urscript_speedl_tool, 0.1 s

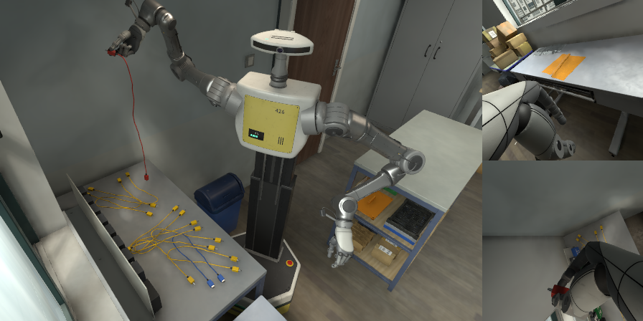R -491 387 1192, -47 19 -86, -34 86 37, 3, tips 16 38 134, 17 65 135, 7 48 68, -11 47 60. L 412 1026 705, -17 98 -3, -13 1 99, 17, tips 15 -27 134, 16 -74 136, 7 -47 80, -11 -43 72. Base. Camera 1146, 3 61 79, 100 -4 0

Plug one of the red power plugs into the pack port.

speedl(in_tool([0.000, 0.000, 0.000, 0.00, 0.00, 0.00]), a=5) # right
rq_move(255) # right
set_thumb([0.000, 0.000, 0.000]) # right
set_index([0.000, 0.000, 0.000]) # right
set_middle([0.000, 0.000, 0.000]) # right
set_ring([0.000, 0.000, 0.000]) # right
speedl(in_tool([0.000, 0.000, 0.000, 0.00, 0.00, 0.00]), a=5) # left
rq_move(213) # left
set_thumb([0.000, 0.000, 0.000]) # left
set_index([0.000, 0.000, 0.000]) # left
set_middle([0.000, 0.000, 0.000]) # left
set_ring([0.000, 0.000, 0.000]) # left
set_base([0.000, 0.000, 0.00])
